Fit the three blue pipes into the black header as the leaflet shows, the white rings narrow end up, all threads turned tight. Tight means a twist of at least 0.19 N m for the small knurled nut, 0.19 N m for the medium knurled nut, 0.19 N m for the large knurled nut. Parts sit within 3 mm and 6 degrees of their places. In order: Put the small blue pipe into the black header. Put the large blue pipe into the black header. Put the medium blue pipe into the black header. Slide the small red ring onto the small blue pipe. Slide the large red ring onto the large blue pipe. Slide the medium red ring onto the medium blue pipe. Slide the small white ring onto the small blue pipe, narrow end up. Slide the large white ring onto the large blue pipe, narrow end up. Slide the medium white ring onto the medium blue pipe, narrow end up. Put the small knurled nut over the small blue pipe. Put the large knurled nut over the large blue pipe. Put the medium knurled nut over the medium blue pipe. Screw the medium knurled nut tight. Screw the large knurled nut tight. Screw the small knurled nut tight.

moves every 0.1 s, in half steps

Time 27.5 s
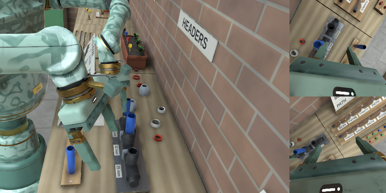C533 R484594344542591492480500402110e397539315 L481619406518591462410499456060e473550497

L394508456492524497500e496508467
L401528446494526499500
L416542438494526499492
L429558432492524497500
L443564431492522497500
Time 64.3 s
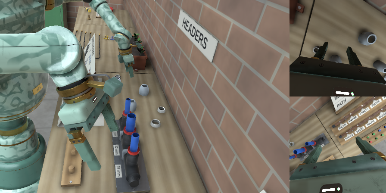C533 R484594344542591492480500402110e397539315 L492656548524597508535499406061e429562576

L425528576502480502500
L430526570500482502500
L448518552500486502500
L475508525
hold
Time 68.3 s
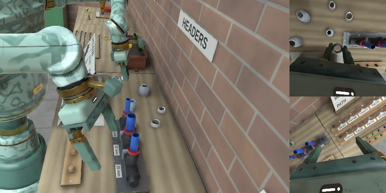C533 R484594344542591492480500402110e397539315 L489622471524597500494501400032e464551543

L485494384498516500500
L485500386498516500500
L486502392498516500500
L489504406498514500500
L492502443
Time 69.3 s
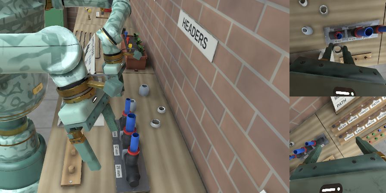C533 R484594344542591492480500402110e397539315 L486623443524597495480500402032e473552516

L527504495
L551510490
L550518490
L531524493
L512532499
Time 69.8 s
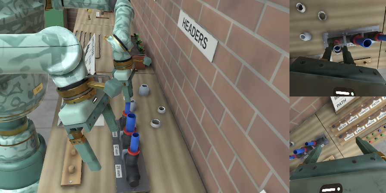C533 R484594344542591492480500402110e397539315 L495627441523597496481500402032e474555513

L502542500
L500554500
L500560500
L500554500
L498540502
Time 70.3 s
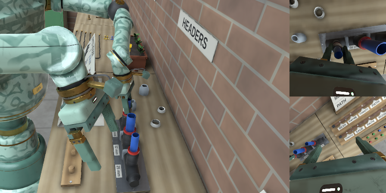C533 R484594344542591492480500402110e397539315 L495641441524597496480500402032e474563511

L498520502
L498506500
hold
hold
L500502500500500500520
hold
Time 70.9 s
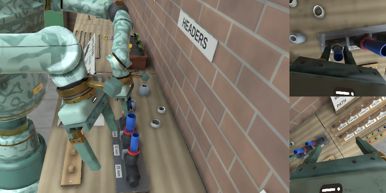C533 R484594344542591492480500402110e397539315 L495643441524597496480501402052e473565511

hold
hold
L504484500498502500521
L516462502498502498500
L540460505498504496500
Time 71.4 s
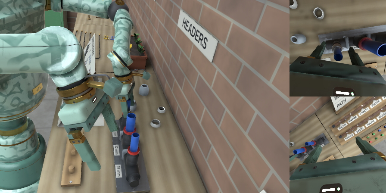C533 R484594344542591492480500402110e397539315 L496641441524597495480500402073e473563512

L570480508499506492500e500484504
L586504520497508490500e499500510
L584522538495510487500
L573536553495510487500
L560546559496510485500
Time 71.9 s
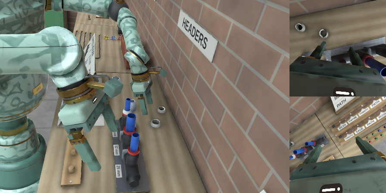C533 R484594344542591492480500402110e397539315 L516641448532594490472500404073e473564517

L550558556496510485500
L545570547495510487500
L542572539497508488500
L537568532497506490500
L524550521497506492500
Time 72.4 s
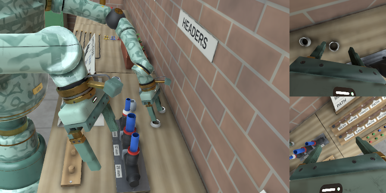C533 R484594344542591492480500402110e397539315 L528658460541590485464500407073e470576522

L509524511
L502506502
hold
hold
L496520502
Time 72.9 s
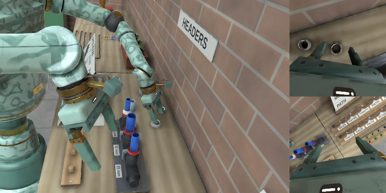C533 R484594344542591492480500402110e397539315 L529661461542589483463500407073e469579522

L494540503
L494544501
L496534500
L498520500
hold
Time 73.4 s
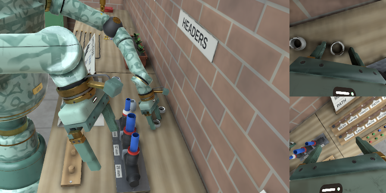C533 R484594344542591492480500402110e397539315 L528670461542589483463500407073e468584520

hold
L500500500500498500500
hold
hold
L500500502500500500462
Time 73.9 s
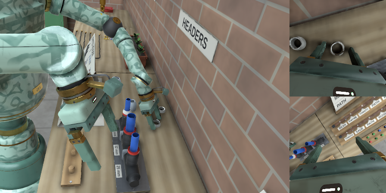C533 R484594344542591492480500402110e397539315 L529670461542589484464500407073e468584520

hold
hold
L498500498
L498494496500502500490
L498464484500504500490
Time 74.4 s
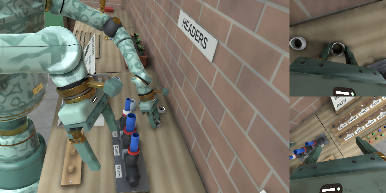C533 R484594344542591492480500402110e397539315 L528670461542589484463501407044e468584520

L497430472500508500500
L493408457500512500500e516440502
L486402448500514500500e517436494
L474402443500514500500
L458406441500514502500
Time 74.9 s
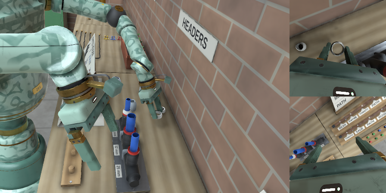C533 R484594344542591492480500402110e397538315 L526648450541589480454501411044e471570520

L446412444500514502500
L436416444500514500500
L432420446500514500500
L430424444500516500500
L422436443500516502500
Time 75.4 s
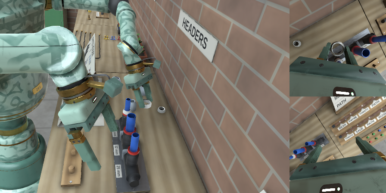C533 R484594344542591492480500402110e397538315 L512628437538589475445501417044e473558517

L412454444500516502500
L409482453500516500500
L417504464500514500500
L448512480e502498482
L481506494
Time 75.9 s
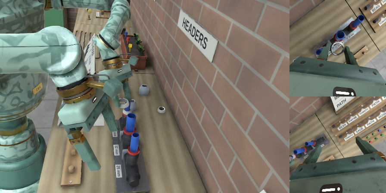C533 R484594344542591492480500402110e397538315 L490622425534589470434501425044e474554510

hold
L500498500
L502500496
L521504478
L541508460
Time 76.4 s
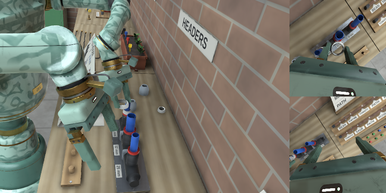C533 R484594344542590492480500402110e397539315 L491622423534589470434500425044e474554508

L547514457
L538520466
L522528480
L507538495
L500552500
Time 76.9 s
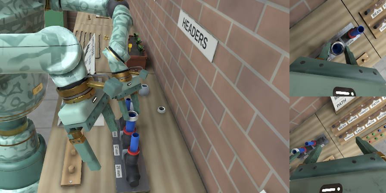C533 R484594344542591492480500402110e397539315 L499629416534589470434500425044e474560501

L498564500
L500560500
L500546500
L500524500
hold
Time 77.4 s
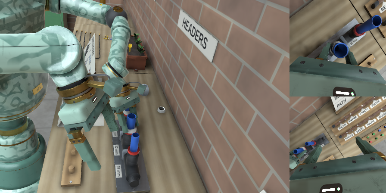C533 R484594344542591492480500402110e397539315 L499642416534589470434501425044e473568499

hold
L498500500500500500519
hold
hold
hold
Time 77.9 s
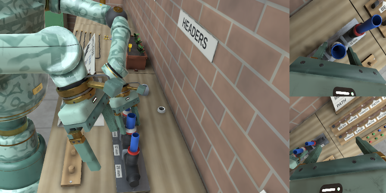C533 R484594344542591492480500402110e397539315 L499642415534589470434501425063e473568499

L500494502
L500464504
L501430510500496500500
L505408525500490500503
L511410542500486500500
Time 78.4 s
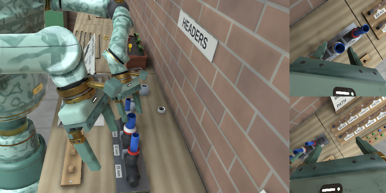C533 R484594344542591492480501402110e397539315 L500628419536589472437500422066e474561503

L535440562500484500500
L558478577500484502500
L571504585500484502500e495496558
L575512585500484500500
L571516587500484498500
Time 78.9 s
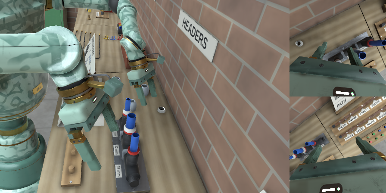C533 R484594344542591492480500402110e397538315 L516624439539589477449500414066e473556517

L567522586500484500500
L562532588500484500500
L559540587500484500500
L549550586500484500500
L541558585500484498500
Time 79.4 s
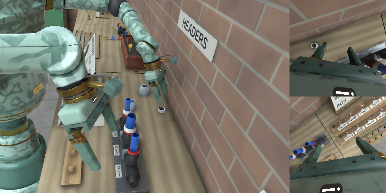C533 R484594344542591492480500402110e397539315 L531635462541589482462499407066e471562528

L531568582502484498500
L525572579502484500500
L519576577500484500500
L518578574500484498500
L514574570500484498500
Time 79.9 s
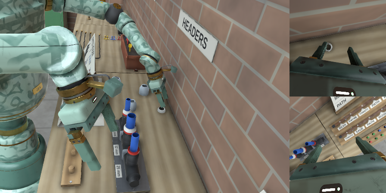C533 R484594344542591492480500402110e397538315 L536652480544589489474500403066e467573534

L513562562500488500500
L508536537500492500500
L503512512
Le502494498
hold
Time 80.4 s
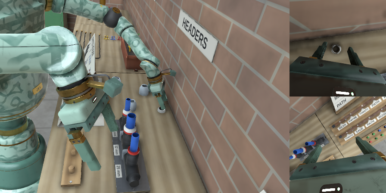C533 R484594344542591492480500402110e397539315 L538661489545589491480500402066e465577535

L498498500
L498502502
L496520502
L492538501
L494544501
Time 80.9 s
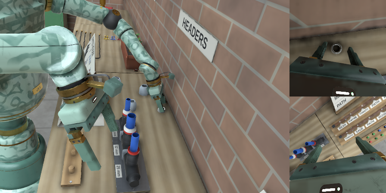C533 R484594344542591492480500402110e397539315 L537665489544589491480500402066e465579534

L496536502
L498520502
hold
hold
hold
L500500502500500500462
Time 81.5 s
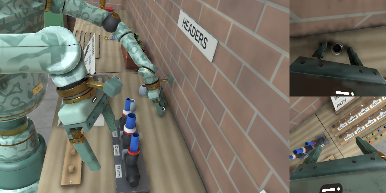C533 R484594344542591492480500402110e397539315 L537670489545589491480500402066e465582532

L500498502
hold
L499494494498502500490
L493474473500506500490
L484450450500510500490
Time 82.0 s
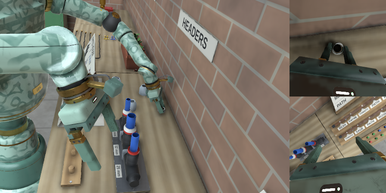C533 R484594344542591492480500402110e397539315 L536668487544589490479500402038e465581532

L474438429500516500500
L467436418500518500500
L461434415500520500500
L457432417500520500500e516458484
L455430418500520500500e514456481
